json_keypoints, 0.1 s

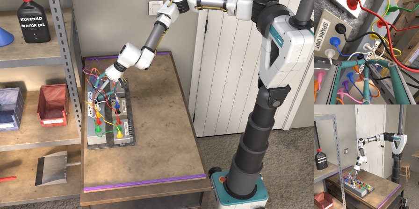R 767 -215 118, 58 -1 -82, 82 0 58, 9, tips 0 -12 197, 8 5 199, -10 5 199. Base. Camera 682 1005 1229, -12 -71 -70, -99 15 2
{"arm": {"points": [697.6, -213.0, 215.5, 755.1, -214.5, 109.2, 778.6, -214.6, 125.8], "thumb": [0.0, -11.7, 197.3], "index": [7.9, 5.0, 198.5], "middle": [-10.4, 4.5, 198.6]}, "base": [0.0, 0.0, 0.000]}

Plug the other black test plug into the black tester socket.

{"arm": {"points": [698.5, -212.2, 246.9, 759.6, -213.8, 143.2, 775.9, -213.8, 154.8], "thumb": [0.0, -0.8, 193.7], "index": [-10.2, -5.8, 190.4], "middle": [9.3, -5.7, 190.3]}, "base": [0.2, 0.0, 0.000]}
